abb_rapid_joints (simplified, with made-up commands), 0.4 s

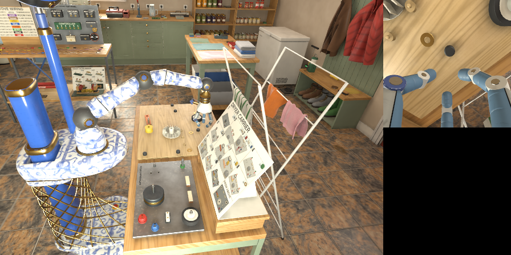R joints -27 62 -46 50 40 80 -20, 671 107 80, 0 1 -100, 97 24 0, 40, tips 0 -28 146, 24 14 147, -24 14 146. Torso joints 527. Base. Camera 371 -1032 837, 16 81 -56, 98 -17 4
MoveAbsJ [-27.5,62.4,-45.8,50.1,40.5,79.8,-20.4], v10, fine, tool0;
g_MoveTo 39.7;
Set_thumb [0.0,-27.8,146.1];
Set_index [24.0,14.1,146.7];
Set_middle [-24.2,13.8,146.5];
Set_torso [527.4];
Set_base [0.0,0.0,0.0];

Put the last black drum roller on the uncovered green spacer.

MoveAbsJ [-27.4,62.3,-45.8,50.2,40.5,79.7,-20.5], v300, fine, tool0;
g_MoveTo 39.2;
Set_thumb [0.0,-27.9,146.1];
Set_index [23.9,14.2,146.8];
Set_middle [-24.3,13.8,146.4];
Set_base [-1.8,80.8,-0.1];
